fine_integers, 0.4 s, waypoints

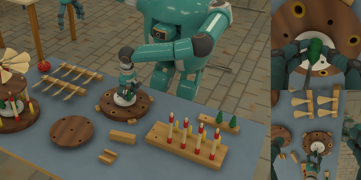R 471 -311 1141, -1 4 -100, -100 -5 0, 115, tips 0 -67 146, 12 65 146, -12 65 147. L 476 -8 847, -11 -7 -99, 95 -31 -9, 15, tips 0 16 145, 12 -16 147, -12 -14 147. Base. Camera 1420 624 1709, -68 -43 -59, -53 85 0
47067,-31066,114053,-22536,21542,492,11461,0,-6667,14578,1152,6515,14638,-1151,6493,14658,47601,-826,84718,-25219,-18424,2050,1465,0,1647,14521,1152,-1628,14687,-1152,-1428,14659,0,0,0

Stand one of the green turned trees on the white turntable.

47063,-31062,114053,-22537,21543,491,11557,0,-6755,14613,1152,6549,14630,-1152,6502,14625,47598,-814,84725,-25218,-18421,2046,2904,0,2501,14520,1151,-2485,14678,-1152,-2413,14651,21,4,-2
